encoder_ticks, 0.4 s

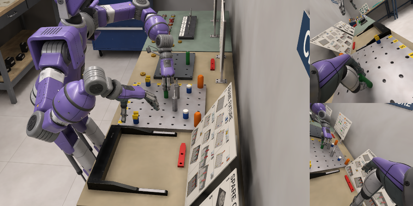R joints 20 59 35 114 90 -91 -20, 388 -383 243, 14 10 -98, 81 56 17, 96, tips 15 -12 123, 21 106 124, 4 106 125, -13 107 122. L joints 102 53 -105 112 93 -38 -22, 418 92 61, 0 0 -100, -26 97 0, 14, tips 14 -31 124, 24 -60 126, 6 -60 125, -10 -42 56. Torso joints 496. Base. Camera 626 -1335 924, -15 82 -55, 99 15 -6
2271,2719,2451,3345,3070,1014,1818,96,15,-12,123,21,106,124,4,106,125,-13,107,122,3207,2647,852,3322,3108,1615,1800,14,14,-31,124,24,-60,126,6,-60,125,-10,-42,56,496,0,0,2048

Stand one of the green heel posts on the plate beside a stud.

2271,2719,2452,3345,3071,1014,1818,96,15,-12,123,21,106,124,4,106,125,-13,107,122,3206,2646,852,3321,3108,1615,1799,19,14,-28,124,24,-63,126,6,-63,125,-10,-43,56,496,0,0,2048
